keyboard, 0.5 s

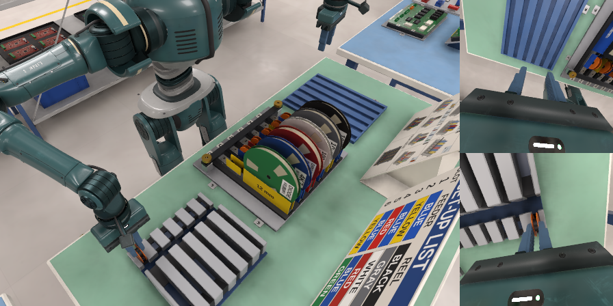R -217 714 313, 15 98 -14, -69 0 -73, 11. L 320 538 945, 1 100 0, -60 1 -80, 40. Base. Camera 757, 1 76 65, 100 -1 0

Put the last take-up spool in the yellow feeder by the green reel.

R> d19 r42 w23 x11
